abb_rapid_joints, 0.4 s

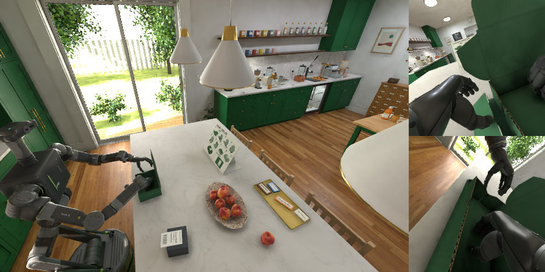R joints 56 18 -53 69 73 -66 -51, 559 -36 18, 15 -1 -99, 14 99 2, 30, tips 15 25 125, 21 70 125, 4 70 126, -13 70 121, -28 72 109. L joints 28 32 -31 104 18 -55 51, 568 162 66, 36 -33 -87, -93 -12 -34, 64, tips 24 -6 125, 21 -86 125, 4 -85 126, -12 -87 122, -27 -88 109. Torso joints 379. Base. Camera 658 -1023 1042, 29 80 -53, 94 -35 -1
T_ROB_R: MoveAbsJ [56.3,18.2,-53.1,68.9,73.3,-66.3,-50.8], vmax, fine, tool0;
T_ROB_R: g_MoveTo 30.1;
T_ROB_R: Set_thumb [14.5,24.8,124.5];
T_ROB_R: Set_index [21.1,70.1,125.4];
T_ROB_R: Set_middle [3.5,69.7,125.5];
T_ROB_R: Set_ring [-12.7,70.1,121.5];
T_ROB_R: Set_little [-27.6,72.3,108.9];
T_ROB_L: MoveAbsJ [28.1,31.6,-30.5,104.4,18.2,-54.7,50.5], vmax, fine, tool0;
T_ROB_L: g_MoveTo 64.4;
T_ROB_L: Set_thumb [24.2,-6.1,124.5];
T_ROB_L: Set_index [20.8,-85.8,125.5];
T_ROB_L: Set_middle [3.7,-85.3,125.6];
T_ROB_L: Set_ring [-12.1,-86.7,121.6];
T_ROB_L: Set_little [-27.2,-88.2,109.1];
Set_torso [379.4];
Set_base [0.0,0.0,0.0];

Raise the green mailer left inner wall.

T_ROB_R: MoveAbsJ [55.8,18.0,-53.6,68.0,73.1,-66.2,-51.5], vmax, fine, tool0;
T_ROB_R: g_MoveTo 34.0;
T_ROB_R: Set_thumb [14.6,21.9,124.6];
T_ROB_R: Set_index [22.2,72.1,126.0];
T_ROB_R: Set_middle [3.5,69.7,125.0];
T_ROB_R: Set_ring [-12.7,70.2,121.4];
T_ROB_R: Set_little [-27.9,71.7,108.9];
T_ROB_L: MoveAbsJ [27.9,31.4,-30.6,104.3,17.7,-54.5,50.7], vmax, fine, tool0;
T_ROB_L: g_MoveTo 65.4;
T_ROB_L: Set_thumb [12.1,-5.8,124.4];
T_ROB_L: Set_index [20.8,-86.3,125.5];
T_ROB_L: Set_middle [3.7,-85.9,125.7];
T_ROB_L: Set_ring [-12.1,-87.1,121.6];
T_ROB_L: Set_little [-27.5,-88.7,109.2];
Set_base [0.0,0.1,0.0];
